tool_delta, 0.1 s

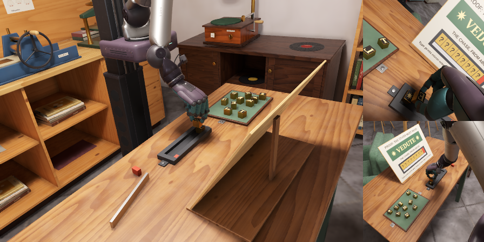R 12 460 843, 0 100 0, 86 0 -51, 10, tips 15 30 124, 15 65 125, 7 45 63, -10 42 56, -22 41 51. Base. Camera 528, -4 48 87, 100 9 0

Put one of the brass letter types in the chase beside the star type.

R491496500500499511490t501515495i503484495m500500500r500500500l500500500
